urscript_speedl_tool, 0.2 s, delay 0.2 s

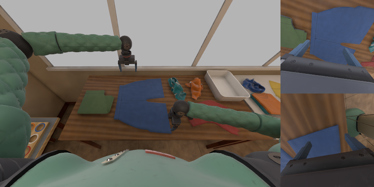R 234 686 260, -1 100 -2, -8 -2 -100, 110. L -97 487 613, 0 100 0, 100 0 0, 110. Base. Head 0 52. Camera 793, 0 79 61, 100 0 0

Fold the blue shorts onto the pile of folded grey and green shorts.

speedl(in_tool([-0.023, 0.002, -0.007, 0.03, 0.04, -0.09]), a=5) # right
rq_move(0) # right
speedl(in_tool([0.000, 0.000, 0.000, 0.00, 0.00, 0.00]), a=5) # left
rq_move(0) # left
set_base([0.000, 0.000, 0.00])
set_head([0.00, 0.00])
